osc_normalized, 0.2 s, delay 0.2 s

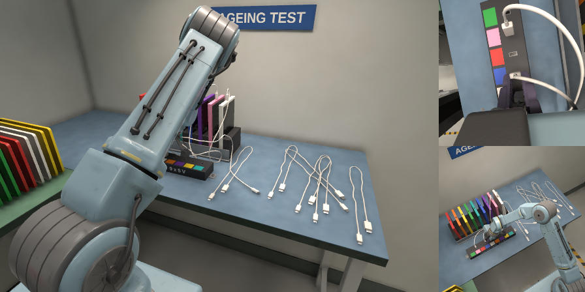R 567 254 861, 0 58 -81, 100 0 0, 15. Camera -77 -248 1271, 82 34 -45, 38 -92 0

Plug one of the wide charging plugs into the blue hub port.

[0.000, 0.000, 0.000, 0.000, 0.000, 0.000, 1.00]
